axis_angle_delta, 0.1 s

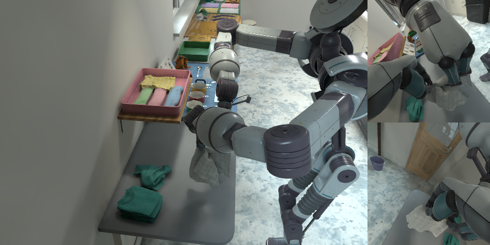R 452 173 1029, 1 0 -100, 9 100 0, 0, tips 19 51 152, 26 68 154, 6 63 152. L 554 175 1019, 0 0 -100, -8 100 0, 0, tips 20 -51 151, 28 -69 154, 6 -65 152. Base. Camera 456 1285 1892, 13 -82 -56, -99 -15 -1

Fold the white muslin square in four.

right position: 0.2 0.9 -0.2; thumb: 0.6 2.6 -1.2; index: 0.3 -2.0 -0.9; middle: 0.0 -0.5 -0.3
left position: 0.3 0.9 -0.2; thumb: 0.5 -2.6 -1.2; index: 0.1 1.9 -0.8; middle: 0.0 0.5 -0.2
base: 0.0 0.0 0.0
